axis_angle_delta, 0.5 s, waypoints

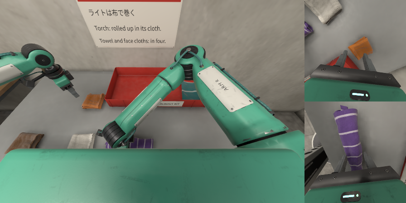R 262 128 63, 12 -1 -99, 99 0 12, 54. L 483 427 203, 1 0 -100, 70 71 1, 51. Base. Head 0 55. Camera 127 3 627, 57 0 -82, 0 -100 0

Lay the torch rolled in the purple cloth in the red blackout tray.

right position: 0.4 0.0 -3.6; rotation: -0.10 0.99 0.06 0.5
left position: 0.0 0.0 0.0
base: 0.0 0.0 0.0
